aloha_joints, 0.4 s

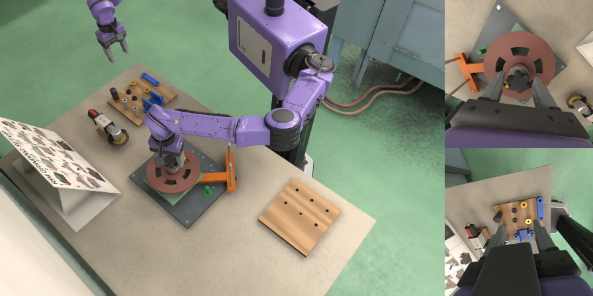R joints 136 59 44 97 80 101 -110, 510 -359 1021, 0 0 -100, -96 -26 0, 59. L joints 104 35 75 85 -46 -102 -57, 563 158 972, 0 0 -100, 68 -73 0, 58. Torso joints 735. Base. Camera 735 807 1965, -28 -50 -82, -84 54 -4
[1.817, 0.607, 1.317, 1.483, -0.804, -1.782, -0.995, 0.62, 2.380, 1.038, 0.766, 1.685, 1.398, 1.762, -1.917, 0.63, 0.735, 0.000, 0.000, 0.000]

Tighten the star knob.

[1.953, 0.567, 1.126, 1.483, -0.728, -1.645, -0.048, 0.62, 2.381, 1.037, 0.766, 1.684, 1.398, 1.762, -1.917, 0.63, 0.735, 0.000, 0.000, 0.000]
